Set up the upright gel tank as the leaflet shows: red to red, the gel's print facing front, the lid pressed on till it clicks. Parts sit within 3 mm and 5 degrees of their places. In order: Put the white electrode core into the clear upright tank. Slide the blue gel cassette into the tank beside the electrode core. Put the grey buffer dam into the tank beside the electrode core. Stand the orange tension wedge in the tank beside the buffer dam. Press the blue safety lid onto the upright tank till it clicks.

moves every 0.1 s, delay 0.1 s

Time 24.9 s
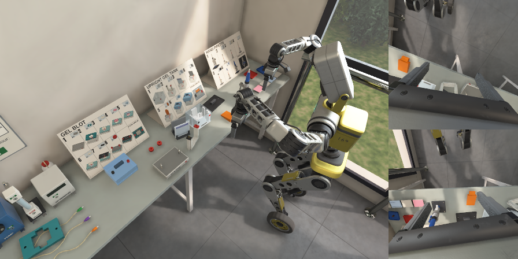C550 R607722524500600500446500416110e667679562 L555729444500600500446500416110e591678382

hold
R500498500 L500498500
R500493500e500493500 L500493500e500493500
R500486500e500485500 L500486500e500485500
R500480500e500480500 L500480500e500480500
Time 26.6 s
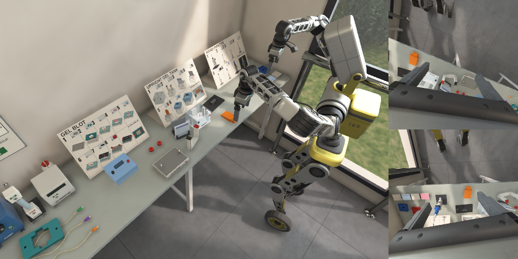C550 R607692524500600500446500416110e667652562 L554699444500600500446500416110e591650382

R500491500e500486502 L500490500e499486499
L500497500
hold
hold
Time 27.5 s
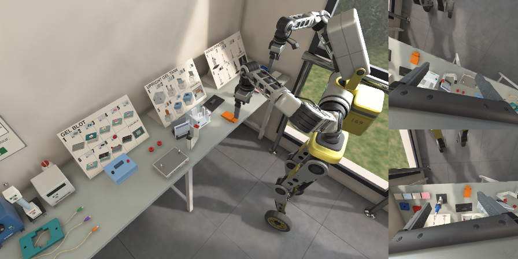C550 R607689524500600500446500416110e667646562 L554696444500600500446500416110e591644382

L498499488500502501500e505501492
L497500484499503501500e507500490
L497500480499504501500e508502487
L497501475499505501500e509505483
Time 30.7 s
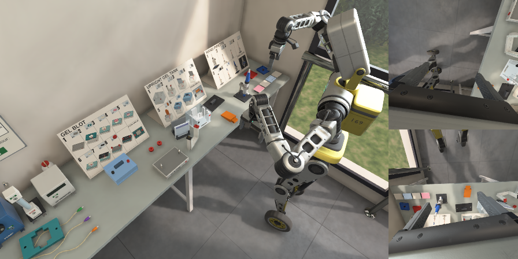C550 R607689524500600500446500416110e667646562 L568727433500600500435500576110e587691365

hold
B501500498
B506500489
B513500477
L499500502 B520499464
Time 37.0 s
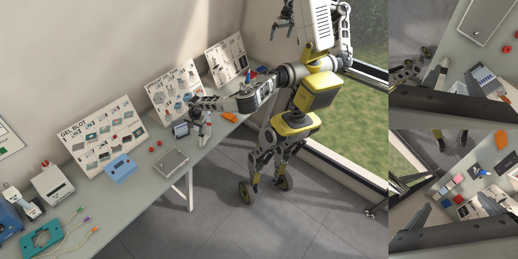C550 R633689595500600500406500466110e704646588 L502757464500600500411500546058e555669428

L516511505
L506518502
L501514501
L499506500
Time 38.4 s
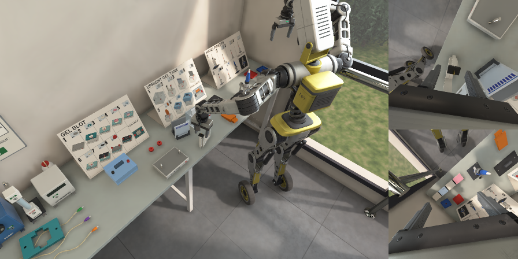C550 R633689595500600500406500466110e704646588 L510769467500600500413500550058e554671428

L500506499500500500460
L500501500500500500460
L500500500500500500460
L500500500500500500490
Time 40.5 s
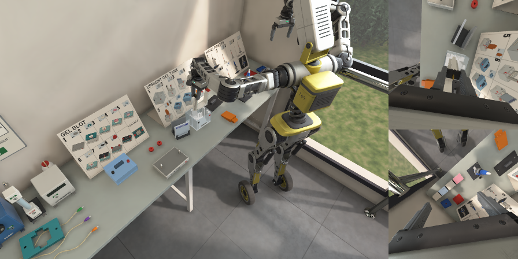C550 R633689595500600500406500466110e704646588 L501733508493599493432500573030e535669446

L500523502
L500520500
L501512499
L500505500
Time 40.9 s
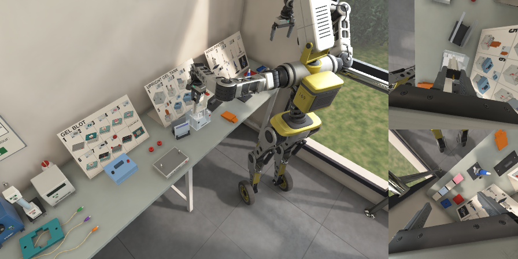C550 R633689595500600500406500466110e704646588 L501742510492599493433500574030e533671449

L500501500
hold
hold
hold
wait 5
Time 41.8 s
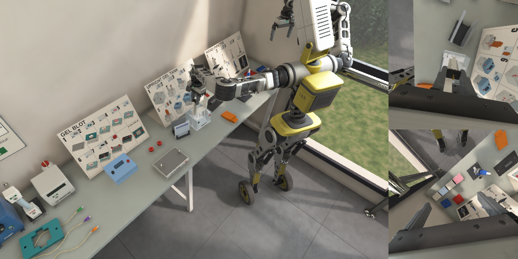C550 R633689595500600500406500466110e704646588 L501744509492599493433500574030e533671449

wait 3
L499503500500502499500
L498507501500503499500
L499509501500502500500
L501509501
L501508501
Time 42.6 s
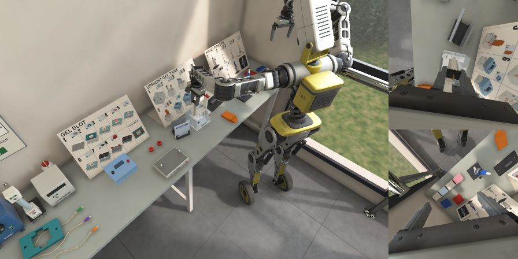C550 R633689595500600500406500466110e704646588 L500746510492599493435500576030e532671450

L500508500501500499500
L499510499502500498500
L498511498503500497500
L497512498504500496500
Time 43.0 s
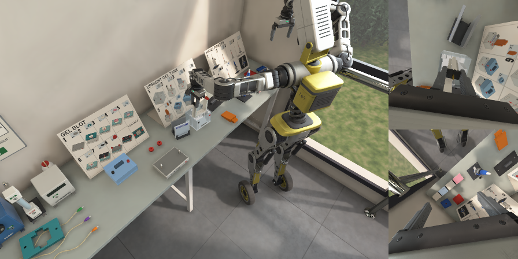C550 R633689595500600500406500466110e704646588 L500751509493600494435500576030e532672450

L497515497504500495500
L498520497503500496500
L498524498502500497500
L499526499
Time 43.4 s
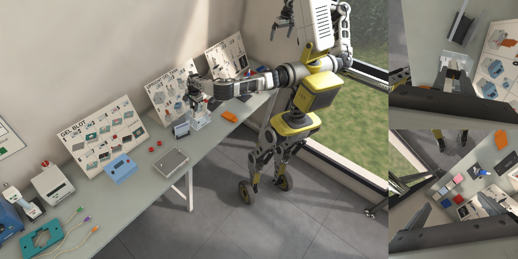C550 R633689595500600500406500466110e704646588 L499758508499600500434500576030e531673451

L500525500
L500520500
L500513499
L500506500
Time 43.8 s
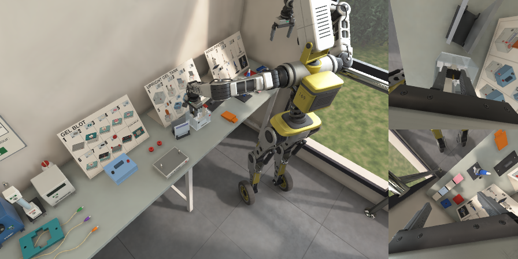C550 R633689595500600500406500466110e704646588 L498768508500600500435500576030e529676454

L500501500
hold
hold
L501501500500500500514
hold
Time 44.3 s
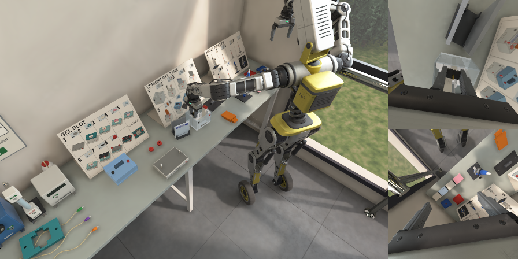C550 R633689595500600500406500466110e704646588 L498770508500600500434500576030e528676455

hold
hold
L500496500
L499488500
L499477500e506496490
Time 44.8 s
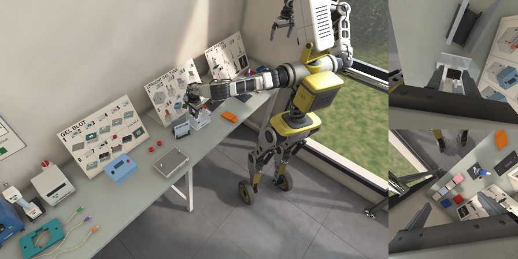C550 R633689595500600500406500466110e704646588 L499770508500600500435500576044e528676455

L499465498
L492465490500503500500
L480477479500506500500
L470491468500509500492
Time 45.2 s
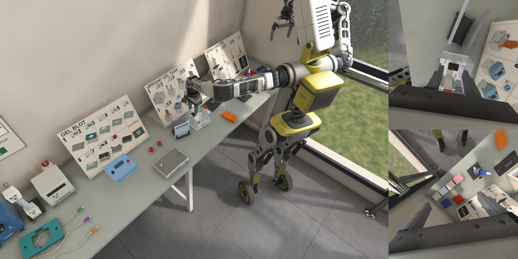C550 R633689595500600500406500466110e704646588 L497757506500600500436500577044e532673450

L463498460500511500500
L466505463500510500500
L474512472500508500500
L484518483499505500500
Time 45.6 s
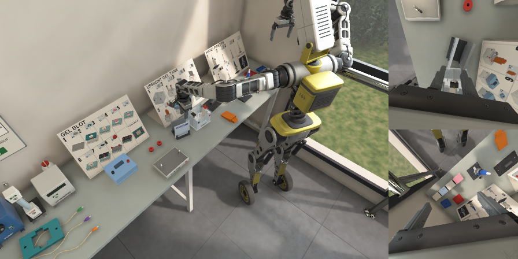C550 R633689595500600500406500466110e704646588 L483755491500600500447500585036e533672448

L493521492
L498518498
L500510500
hold
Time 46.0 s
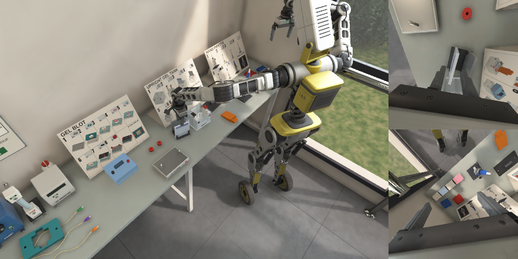C550 R633689595500600500406500466110e704646588 L478763486501600500451500587036e531675450

L500501500
hold
hold
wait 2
L500505500
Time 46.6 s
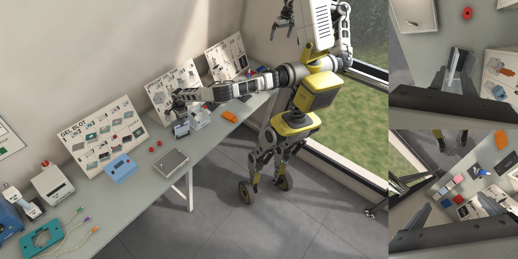C550 R633689595500600500406500466110e704646588 L478764486500600500451501587036e531675450

L500512500
L499517501501501500500
L498518501
L499512500
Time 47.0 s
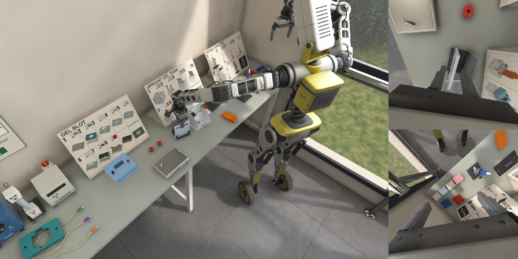C550 R633689595500600500406500466110e704646588 L478769487500600500452500587036e530677452

L500505500500500501464
hold
L500500500
hold
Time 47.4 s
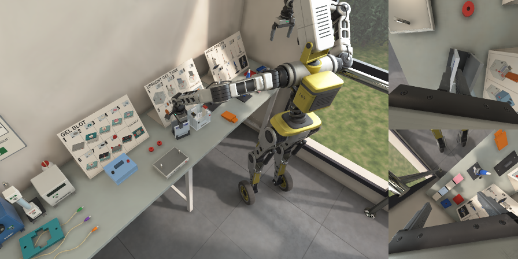C550 R633689595500600500406500466110e704646588 L478772487500600501452499588007e529678453

L500499500
L500494500
L500485500
L500472500
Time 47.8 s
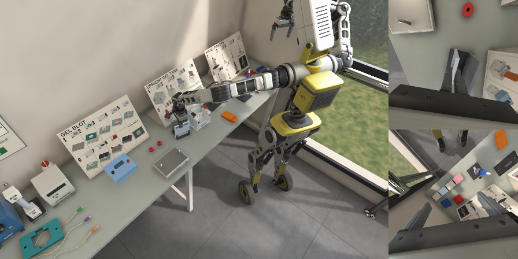C550 R633689595500600500406500466110e704646588 L478770486500600500452499588007e529677452

L500460500
L501452500
L503448502e511491487
L507448506499498500500
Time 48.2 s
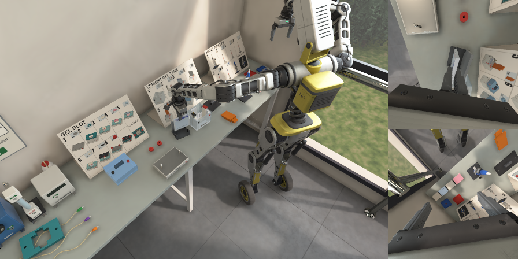C550 R633689595500600500406500466110e704646588 L478752487499600500452499588007e533673448

L513451510499497501500
L524456518499496501500
L533463525499494502500
L540473531498492503500
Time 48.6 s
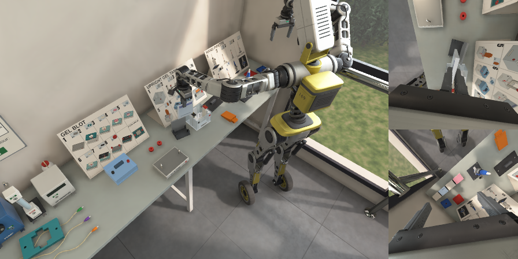C550 R633689595500600500406500466110e704646588 L486731493497600499447500585007e538668443

L544482534498492503500
L542491532498492502500
L536499527498493501500
L526508520499495501500
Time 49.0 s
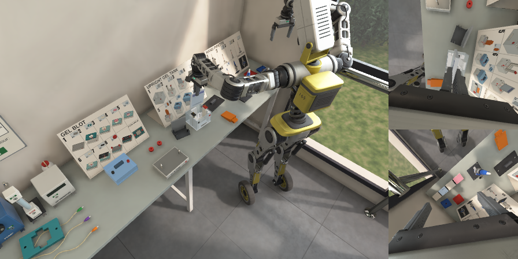C550 R633689595500600500406500466110e704646588 L504724506493600495437500578007e539665443

L516516513500497501500
L509521507
L504523504
L502522502
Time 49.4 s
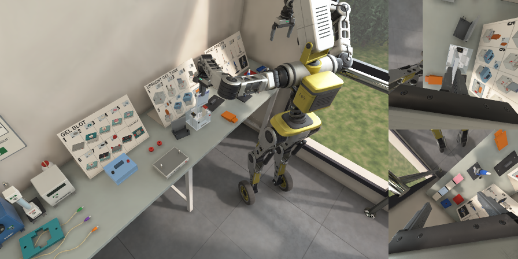C550 R633689595500600500406500466110e704646588 L510731511492599494435500576007e536666446

L500519500
L500512500
L500505500
hold
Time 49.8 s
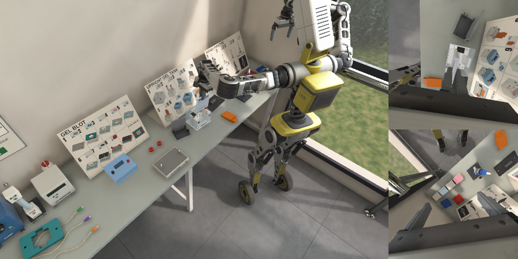C550 R633689595500600500406500466110e704646588 L511738512492599494435499576007e535666448

L500500500
L500500500
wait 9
L500505500500499500500
L499512500
L499517500500499500500
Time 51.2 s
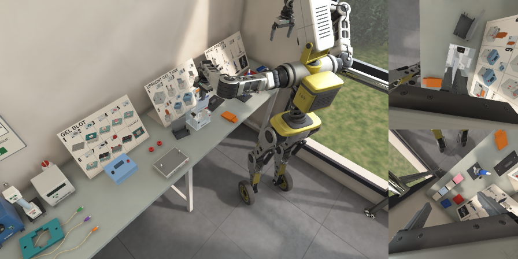C550 R633689595500600500406500466110e704646588 L511739512492599494434499575007e535667448

L499519500
L500517500
L500514500
L500511501
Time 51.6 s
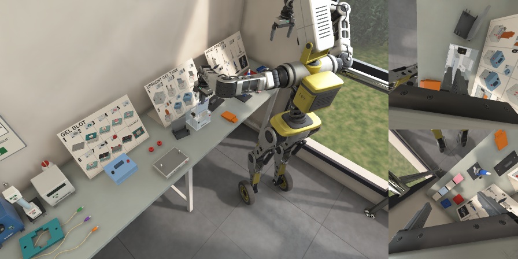C550 R633689595500600500406500466110e704646588 L510747512492599494434500575007e533668450

L500509502
L501508501
L501508500500500499500
L499509499502500498500
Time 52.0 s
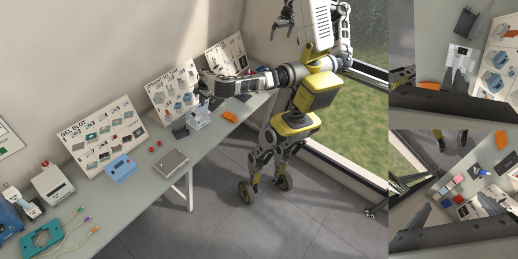C550 R633689595500600500406500466110e704646588 L510751512492599494433499575007e532669451

L497510498503500497500
L496512497503500496500
L496515497503500496500
L498520498503500497500
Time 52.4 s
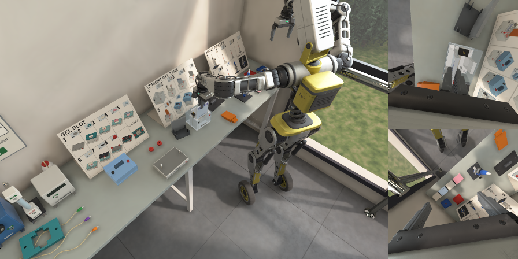C550 R633689595500600500406500466110e704646588 L509756511496600497433500575007e532669451

L499524499502500498500
L499525499
L500524499
L500518500
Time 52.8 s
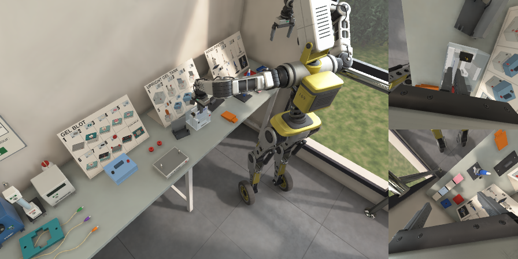C550 R633689595500600500406500466110e704646588 L509766511500600500433500575007e530672453

L500512500
L500506500
hold
hold
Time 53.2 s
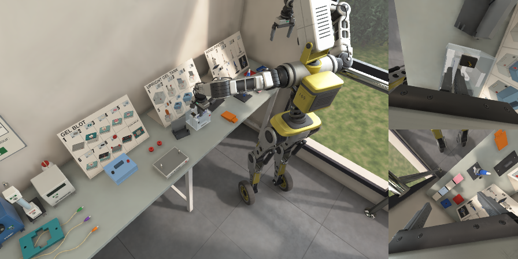C550 R633688595500600500406500466110e704646588 L509772511500600500433500575007e528674455

L500501500500500500515
hold
hold
hold
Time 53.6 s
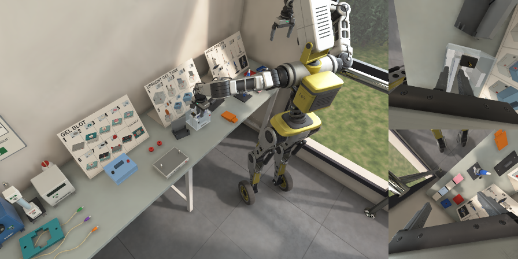C550 R633689595500600500406500466110e704646588 L509772511500600500433500575022e528674455

L501499500
L500493500
L500485500
L500472500
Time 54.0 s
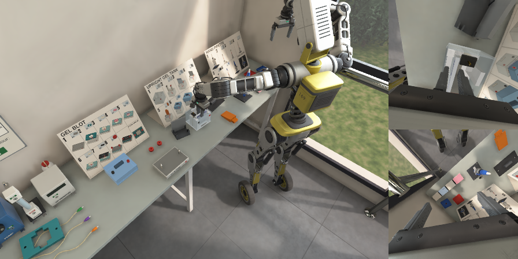C550 R633689595500600500406500466110e704646588 L509770511500600500433500575022e529674455

L497462499e510490486
L485467495500502500500
L472479490500505499514
L457490484499508499500
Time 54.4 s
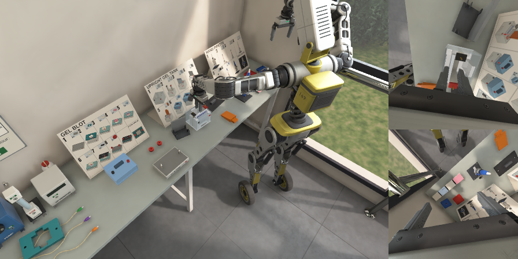C550 R633688595500600500406500466110e704646588 L504756509500600500435500576022e532670450

L447497481500509500500
L444501480500509500500
L448502481500509500500
L460508485500507501500
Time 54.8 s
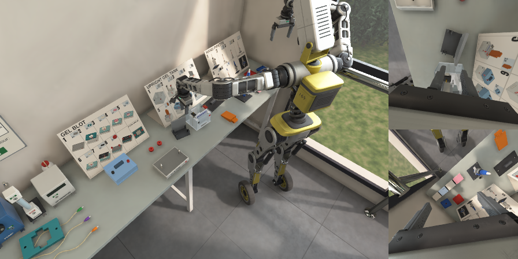C550 R633689595500600500406500466110e704646588 L482755501501600500446500584036e530673453

L474515490500505501500
L487520495
L495521499
L499514500
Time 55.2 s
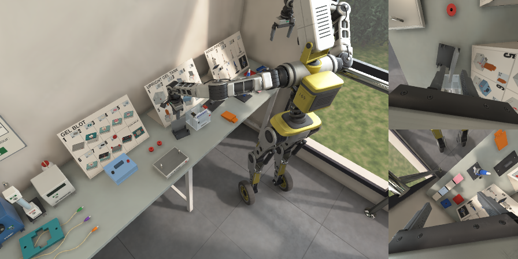C550 R633689595500600500406500466110e704646588 L472762497501600500451500587036e526679458

hold
L500501500
hold
hold
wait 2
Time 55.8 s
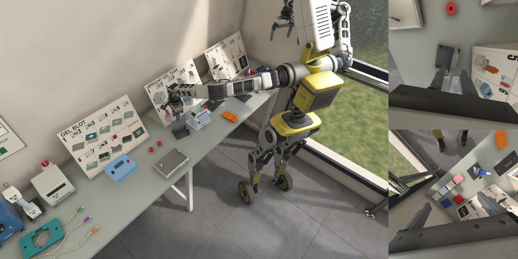C550 R633689595500600500406500466110e704646588 L472764497500600500451500587036e526680459

L500505500
L500512500
L500517500
L499518500499501500500
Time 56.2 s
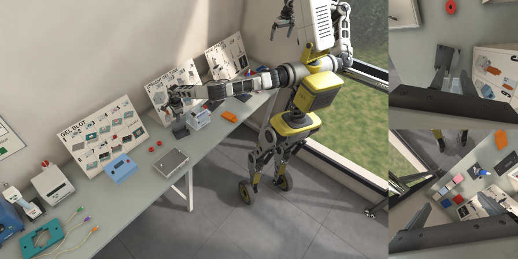C550 R633689595500600500406500466110e704646588 L472768497500600500451500587036e525681460

L500513501
L500506500500500500464
L500501500
hold
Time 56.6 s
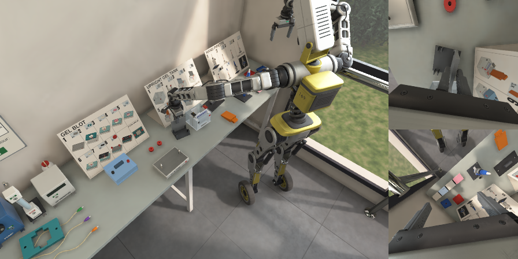C550 R633689595500600500406500466110e704646588 L472772497500600500451500587007e524683462

hold
L500499500
L500493500
L500484500
L500470500
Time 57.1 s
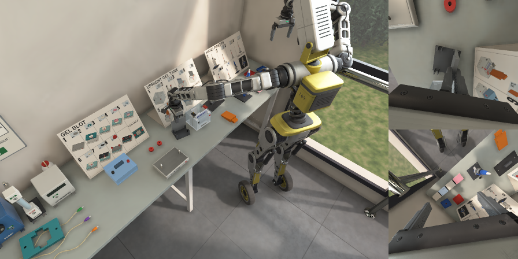C550 R633689595500600500406500466110e704646588 L472771497500600500451501587007e525683461

L500457500
L500449500
L501446501
L504445503500499500500
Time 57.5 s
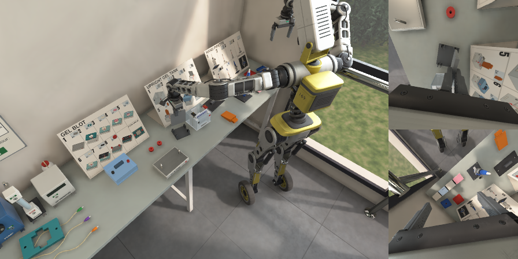C550 R633689595500600500406500466110e704646588 L472754497500600500451500587007e527677457

L510447507500498501500
L522455516499496502500e507494490
L534466525498493502500e505496493
L543482531498491503500
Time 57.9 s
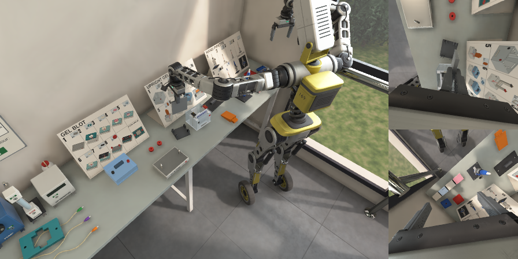C550 R633689595500600500406500466110e704646588 L477732501498600499448500586007e530673452

L548496534497491503500
L544504531497491503500
L536509526498492502500
L524515518499495501500
